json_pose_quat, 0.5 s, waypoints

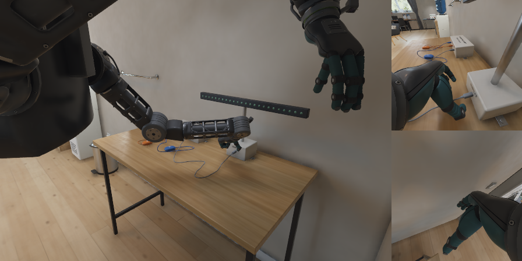R 619 -144 449, 8 6 -99, -13 -99 -7, 96, tips 15 -12 123, 21 106 124, 4 106 125, -13 107 122. L 590 429 79, 37 35 -86, 70 -71 1, 43, tips 14 -7 120, 15 -86 121, 6 -43 74, -10 -40 66. Base. Camera 311 -525 523, 10 94 -34, 99 -10 0
{"right": {"position": [0.619, -0.144, 0.449], "rotation": [0.034, -0.997, 0.065, -0.039], "gripper": 0.096, "thumb": [0.015, -0.012, 0.123], "index": [0.021, 0.106, 0.124], "middle": [0.004, 0.106, 0.125], "ring": [-0.013, 0.107, 0.122]}, "left": {"position": [0.590, 0.429, 0.079], "rotation": [0.097, -0.892, -0.366, -0.246], "gripper": 0.043, "thumb": [0.014, -0.007, 0.120], "index": [0.015, -0.086, 0.121], "middle": [0.006, -0.043, 0.074], "ring": [-0.010, -0.040, 0.066]}, "base": [0.000, 0.000, 0.000]}

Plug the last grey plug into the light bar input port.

{"left": {"position": [0.514, 0.365, 0.134], "rotation": [0.108, -0.889, -0.332, -0.297], "gripper": 0.044, "thumb": [0.014, -0.005, 0.121], "index": [0.015, -0.088, 0.122], "ring": [-0.010, -0.040, 0.065]}}
